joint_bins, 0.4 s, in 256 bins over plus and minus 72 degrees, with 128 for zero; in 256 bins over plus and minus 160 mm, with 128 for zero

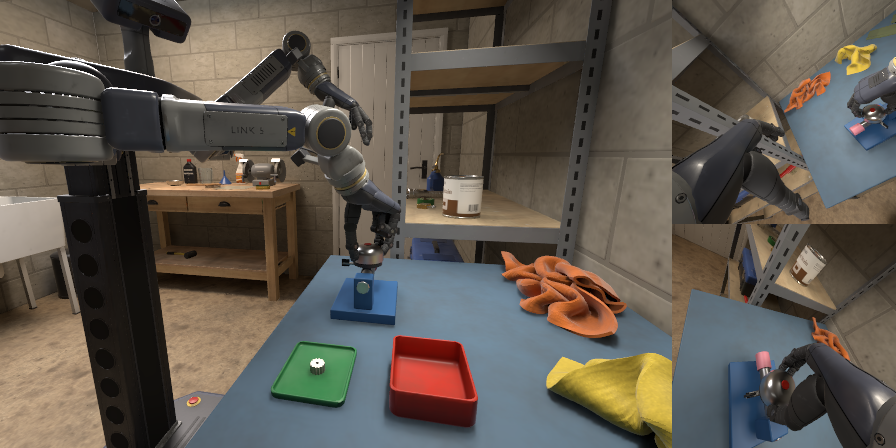R joints 42 90 -91 77 102 -54 -20, 585 -142 108, 0 0 -100, 63 78 0, 50, tips 16 15 124, 24 80 125, 6 79 125, -10 42 56, -22 42 51. L joints -61 94 48 94 -76 -100 -28, 499 79 314, 0 0 -100, -100 0 0, 96, tips 15 12 123, 23 -106 124, 6 -106 125, -10 -40 66, -21 -39 60. Torso joints 548. Base. Camera 637 -708 279, -19 96 -21, 98 19 -1

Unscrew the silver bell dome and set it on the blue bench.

105 121 144 81 150 77 36 93 128 128 128 128 128 128 128 128 128 128 128 128 128 128 128 128 128 128 128 128 128 128 255 128 128 128 128 128 128 128 128 128 128 128 128 128 128 128 127 128 128 128
